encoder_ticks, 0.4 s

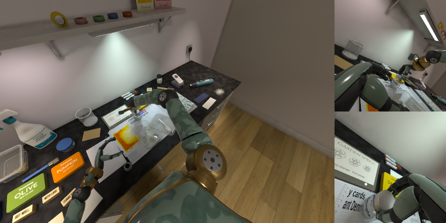R joints 101 34 40 63 -103 -41 81, 547 -321 830, 1 0 -100, 82 -58 1, 38, tips 12 12 104, 17 63 105, 3 61 105. L joints 37 18 121 76 -49 -20 -10, 427 -98 872, -23 -96 -13, -97 24 -5, 72, tips 13 3 104, 18 -82 105, 3 -82 105. Torso joints 650. Camera 104 -64 1387, 38 -52 -76, -80 -60 0
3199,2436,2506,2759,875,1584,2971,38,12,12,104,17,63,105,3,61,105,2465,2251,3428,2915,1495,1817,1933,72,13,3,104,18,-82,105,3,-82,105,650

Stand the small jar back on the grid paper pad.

3199,2433,2502,2762,867,1584,2982,46,12,7,104,18,67,105,3,66,105,2466,2250,3428,2912,1495,1816,1933,73,13,3,104,18,-82,105,3,-82,105,650
